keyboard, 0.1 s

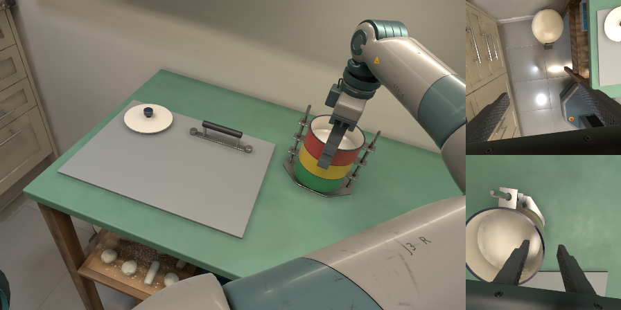R 273 455 518, 0 100 0, -45 0 -90, 52. L -526 254 709, 0 100 0, 95 0 -32, 128. Base. Camera 584, 9 68 73, 99 -13 0

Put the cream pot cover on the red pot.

R> a1 r13
